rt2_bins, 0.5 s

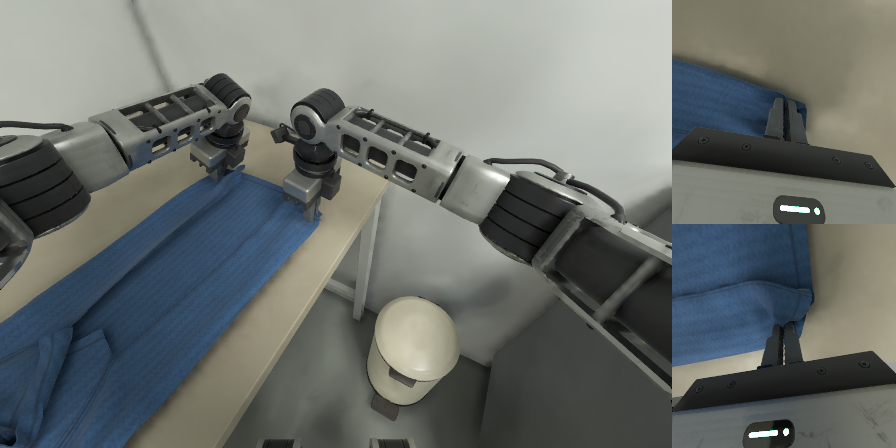R 513 49 450, 7 12 -99, 87 -49 0, 4. L 634 262 453, 22 40 -89, 88 -47 0, 5. Base. Head 0 48. Camera 118 0 857, 67 0 -74, 0 -100 0

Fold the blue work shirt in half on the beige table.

0 123 131 148 128 128 128 241 123 131 148 128 128 128 255 128 128 128 128 128
